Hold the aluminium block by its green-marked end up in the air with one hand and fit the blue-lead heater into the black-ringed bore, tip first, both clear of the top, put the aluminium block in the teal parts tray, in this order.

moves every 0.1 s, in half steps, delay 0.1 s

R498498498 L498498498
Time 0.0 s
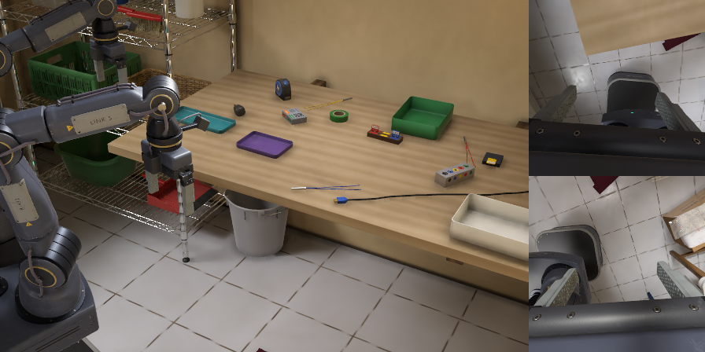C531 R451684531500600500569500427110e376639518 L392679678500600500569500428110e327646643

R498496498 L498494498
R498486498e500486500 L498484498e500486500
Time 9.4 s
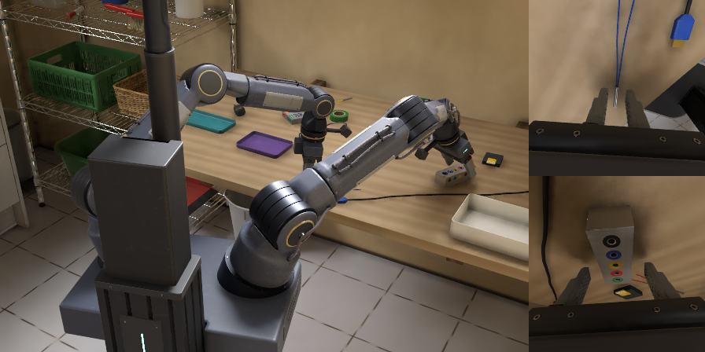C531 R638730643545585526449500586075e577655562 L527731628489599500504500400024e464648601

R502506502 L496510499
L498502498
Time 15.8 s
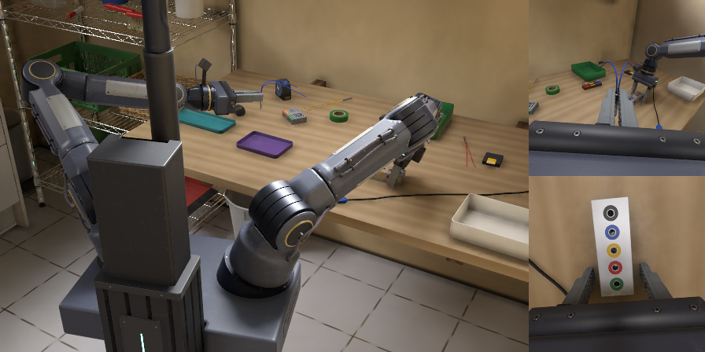C531 R589733638478597512547500588062e577653560 L498672642595511529529500404005e367649609

hold
hold
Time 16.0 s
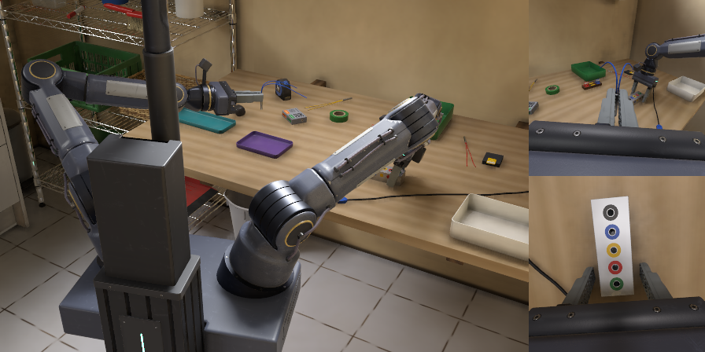C531 R589733638478597512547500588062e577653560 L498672642595511529529500404005e367649609

hold
hold
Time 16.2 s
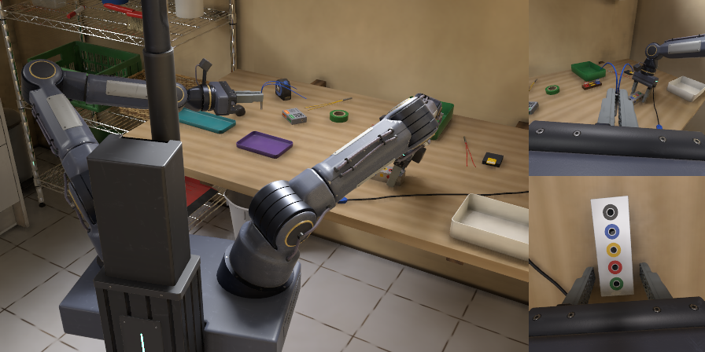C531 R589733638478597512547500588062e577653560 L498672642595511529529500404005e367649609

R500498498500500500460
R500498498500500500460
R498498498500500500460
R498498498500500500460
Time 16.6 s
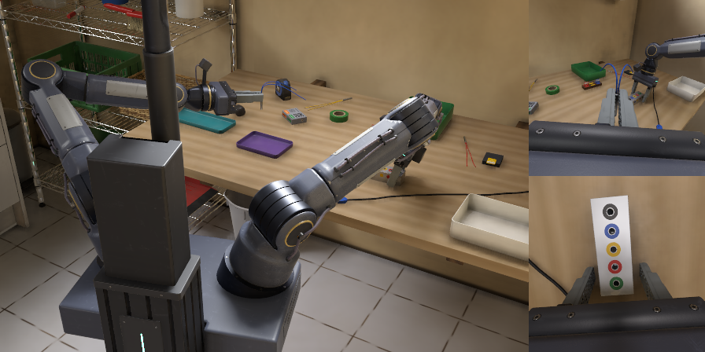C531 R589733638478597512547500588055e577653560 L498672642595511529529500404005e367649609

R498496500500500500460
hold
